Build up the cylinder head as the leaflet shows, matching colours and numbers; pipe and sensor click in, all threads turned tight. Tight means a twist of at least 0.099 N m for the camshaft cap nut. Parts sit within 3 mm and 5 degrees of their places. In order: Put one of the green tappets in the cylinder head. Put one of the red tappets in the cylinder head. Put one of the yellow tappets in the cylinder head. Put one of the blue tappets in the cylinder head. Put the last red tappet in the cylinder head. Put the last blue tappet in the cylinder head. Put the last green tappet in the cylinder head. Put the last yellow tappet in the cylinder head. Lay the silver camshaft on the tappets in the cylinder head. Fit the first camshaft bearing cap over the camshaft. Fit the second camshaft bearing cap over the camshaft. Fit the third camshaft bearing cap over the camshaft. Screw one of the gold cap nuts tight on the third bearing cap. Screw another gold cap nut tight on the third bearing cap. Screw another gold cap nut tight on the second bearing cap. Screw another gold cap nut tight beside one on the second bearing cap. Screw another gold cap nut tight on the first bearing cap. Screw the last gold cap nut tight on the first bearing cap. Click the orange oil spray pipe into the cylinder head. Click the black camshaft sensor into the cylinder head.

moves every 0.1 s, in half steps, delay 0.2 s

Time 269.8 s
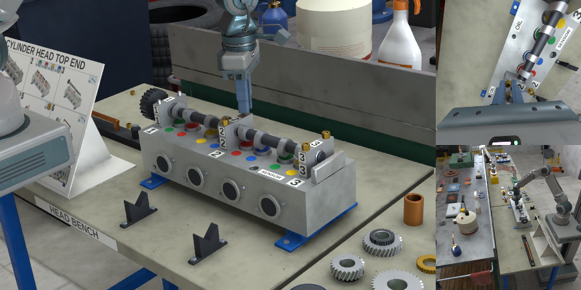C525 R503634567500600500461500408012e436520550

R500500500500616500500
R500500500500616500500
R500500500500616500500
R500500500500616500500
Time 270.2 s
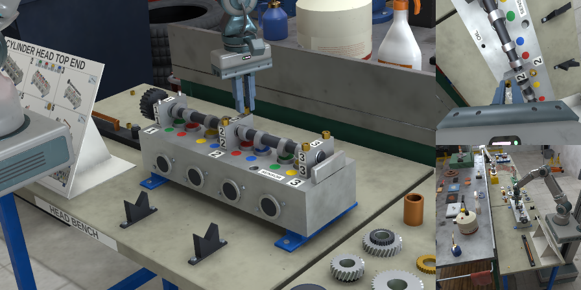C525 R503634567500600500405500468012e436518558

R500500500500614500500
R500500500500614500500
R500500500500616500500
R500500500500616500500
